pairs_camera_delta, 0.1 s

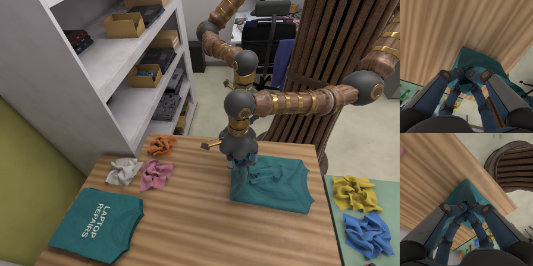R 184 -46 879, 11 67 74, 97 9 -23, 5, tips 0 -10 179, 11 5 180, -2 15 176, -15 -1 172. L 138 109 748, 12 66 74, -85 -32 42, 5, tips 0 10 179, 14 -3 180, -1 -15 175, -16 -1 179. Base. Camera 1699, -11 -66 -74

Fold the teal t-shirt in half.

R: position x=-14 y=-2 z=+4 rotation rx=+0.0 ry=-0.1 rz=+0.1 grip=-5 thumb thumb_x=+0 thumb_y=+21 thumb_z=-13 index index_x=-33 index_y=-5 index_z=-23 middle middle_x=+2 middle_y=-22 middle_z=-15 ring ring_x=+14 ring_y=+1 ring_z=-9 | L: position x=-14 y=-1 z=+3 rotation rx=-0.1 ry=-0.2 rz=+0.2 grip=-5 thumb thumb_x=+0 thumb_y=-21 thumb_z=-13 index index_x=-33 index_y=+3 index_z=-23 middle middle_x=+1 middle_y=+21 middle_z=-14 ring ring_x=+31 ring_y=+2 ring_z=-20 | base forward=-7 left=+11 turn_left=+0.0
